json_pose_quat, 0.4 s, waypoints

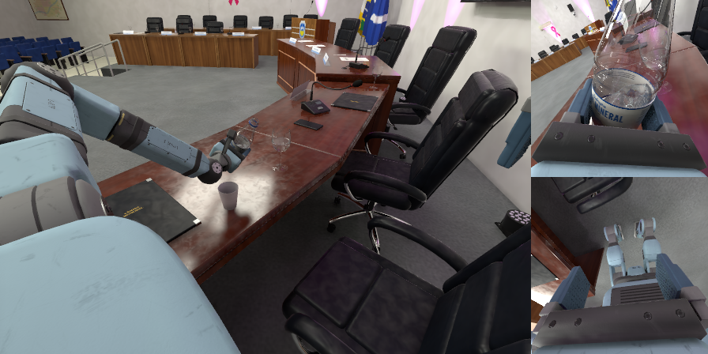R 430 48 1346, 0 0 -100, 0 -100 0, 94. L 505 757 1051, 87 49 0, 41 -73 -54, 61. Camera 120 71 1457, 49 67 -57, 81 -59 0
{"right": {"position": [0.430, 0.048, 1.346], "rotation": [0.000, 1.000, 0.000, 0.000], "gripper": 0.094}, "left": {"position": [0.505, 0.757, 1.051], "rotation": [0.365, -0.707, 0.024, -0.606], "gripper": 0.061}}

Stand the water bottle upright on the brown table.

{"left": {"position": [0.566, 0.707, 1.027], "rotation": [0.324, -0.680, -0.191, -0.630], "gripper": 0.051}}
